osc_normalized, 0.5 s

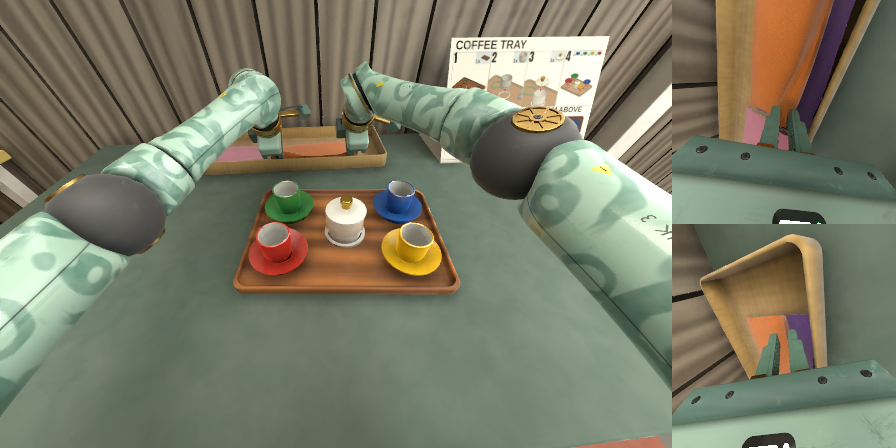R 851 -106 42, 56 0 -83, -83 0 -56, 13. L 850 91 43, 58 -1 -82, -82 -1 -58, 13. Base. Head -6 46. Camera 271 -8 344, 69 -7 -72, -10 -100 0

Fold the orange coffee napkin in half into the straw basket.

[-0.284, 0.000, 0.399, -0.008, 0.235, -0.002, 0.62, -0.280, -0.003, 0.396, 0.006, 0.246, -0.002, 0.53, 0.000, 0.000, 0.000, 0.000, 0.000]
